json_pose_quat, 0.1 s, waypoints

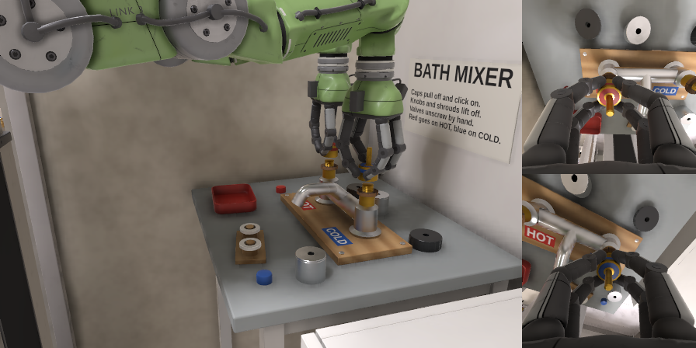R 520 -40 133, 0 0 -100, 46 -89 0, 6, tips 19 -11 146, 18 11 146, -18 11 146, -18 -11 145. L 520 119 133, 0 0 -100, 1 -100 0, 7, tips 19 12 146, 18 -12 146, -18 -10 146, -18 11 147. Base. Camera 178 -641 341, 24 92 -30, 97 -25 -2
{"right": {"position": [0.520, -0.040, 0.133], "rotation": [0.001, 0.972, 0.236, 0.000], "gripper": 0.006, "thumb": [0.019, -0.011, 0.146], "index": [0.018, 0.011, 0.146], "middle": [-0.018, 0.011, 0.146], "ring": [-0.018, -0.011, 0.145]}, "left": {"position": [0.520, 0.119, 0.133], "rotation": [0.002, -1.000, -0.004, 0.002], "gripper": 0.007, "thumb": [0.019, 0.012, 0.146], "index": [0.018, -0.012, 0.146], "middle": [-0.018, -0.010, 0.146], "ring": [-0.018, 0.011, 0.147]}, "base": [0.000, 0.000, 0.000]}

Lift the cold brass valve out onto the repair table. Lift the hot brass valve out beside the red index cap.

{"right": {"position": [0.507, -0.041, 0.157], "rotation": [0.000, 0.999, 0.051, -0.001], "gripper": 0.000, "thumb": [0.018, 0.000, 0.141], "index": [0.018, -0.005, 0.139], "middle": [-0.018, -0.004, 0.139], "ring": [-0.018, 0.004, 0.138]}, "left": {"position": [0.519, 0.133, 0.142], "rotation": [0.002, -0.983, 0.183, 0.002], "gripper": 0.000, "thumb": [0.018, -0.001, 0.140], "index": [0.019, 0.006, 0.137], "middle": [-0.017, 0.008, 0.137], "ring": [-0.017, -0.009, 0.137]}}
